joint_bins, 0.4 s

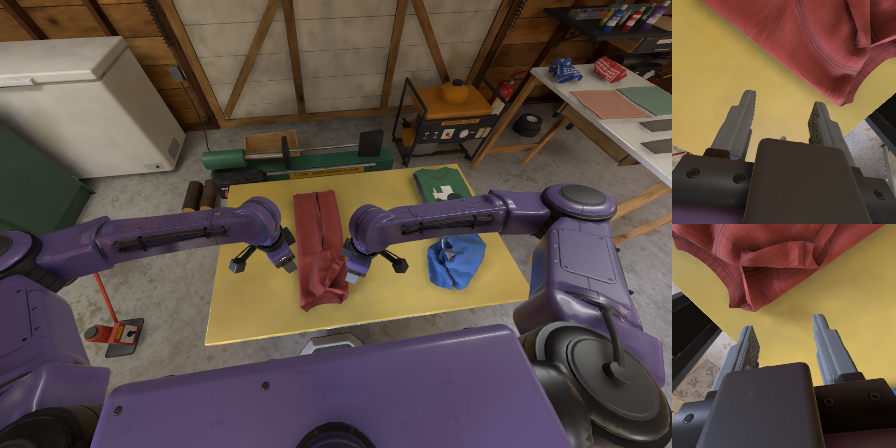R joints 81 48 82 133 -76 -93 52, 330 -91 111, 0 10 -100, 88 -47 -5, 55. L joints 86 45 80 126 -74 -91 46, 378 92 120, 4 -8 -100, -89 -45 0, 55. Torso joints 786. Base. Head -8 58. Camera 119 -10 687, 53 -7 -85, -14 -99 0

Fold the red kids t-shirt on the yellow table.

116 120 124 133 109 132 93 158 113 124 124 148 107 134 102 159 128 128 128 128 128 128
